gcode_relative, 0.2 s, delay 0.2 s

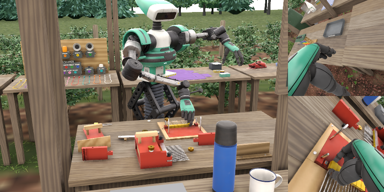R 436 -199 868, -2 -3 -100, 81 -58 0, 7, tips 16 31 123, 16 62 125, 6 45 63, -10 43 56, -22 42 51. L 440 231 1153, 0 0 -100, -100 0 0, 96, tips 15 12 123, 21 -106 124, 4 -106 125, -13 -107 122, -28 -104 102. Base. Camera 1408 -1510 1505, -69 67 -28, 71 71 -3

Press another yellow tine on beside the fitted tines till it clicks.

T1 G91 G1 X-0.3 Y0.4 Z-3.3 A0.0 B0.0 C0.0 S0.0
